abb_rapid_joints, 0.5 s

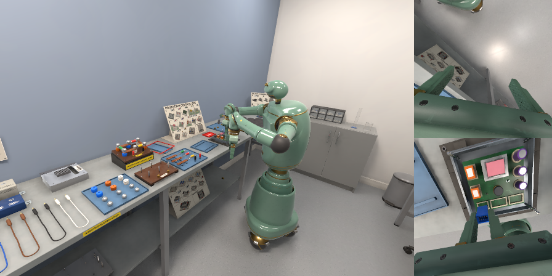R joints 86 31 -68 116 134 -137 -14, 445 -109 84, 0 0 -100, -54 -84 0, 21. L joints 101 72 -78 121 137 -122 92, 433 331 123, 1 0 -100, -1 100 0, 110. Torso joints 225. Base. Camera 535 1407 627, 4 -93 -37, -100 -7 7
T_ROB_R: MoveAbsJ [85.8,30.7,-68.1,116.0,134.1,-137.5,-13.8], vmax, fine, tool0;
T_ROB_R: g_MoveTo 21.1;
T_ROB_L: MoveAbsJ [101.4,71.9,-78.2,121.5,136.8,-122.2,92.4], vmax, fine, tool0;
T_ROB_L: g_MoveTo 110.0;
Set_torso [225.3];
Set_base [0.0,0.0,0.0];

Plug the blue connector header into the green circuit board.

T_ROB_R: MoveAbsJ [84.4,30.7,-68.0,116.2,132.5,-137.2,-14.3], vmax, fine, tool0;
T_ROB_R: g_MoveTo 0.0;
Set_base [-0.1,-0.1,0.0];
